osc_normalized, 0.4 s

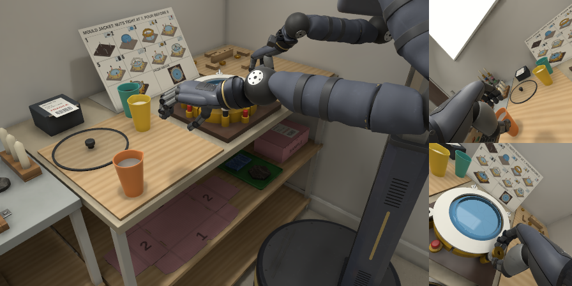R 368 -112 915, 0 1 -100, 98 -22 0, 21, tips 16 27 124, 24 62 126, 6 64 125, -10 43 56, -22 41 51. L 374 354 1000, 50 7 -87, -86 -11 -50, 44, tips 15 -18 124, 21 -76 125, 4 -77 125, -12 -77 121, -27 -78 109. Base. Camera -28 913 1396, 41 -72 -56, -87 -49 -1

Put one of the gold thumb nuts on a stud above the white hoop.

[0.003, -0.001, -0.033, 0.000, 0.000, 0.000, 0.89, 0.011, 0.081, -0.039, -0.005, -0.036, -0.020, -0.006, -0.048, -0.025, 0.000, 0.000, 0.000, -0.003, 0.000, 0.007, 0.000, 0.000, 0.000, 0.000, 0.000, 0.000, 0.09, 0.000, 0.000, 0.000, 0.000, 0.000, 0.000, 0.000, 0.000, 0.000, 0.000, 0.000, 0.000, 0.000, 0.000, 0.000, 0.000, 0.000, 0.000]
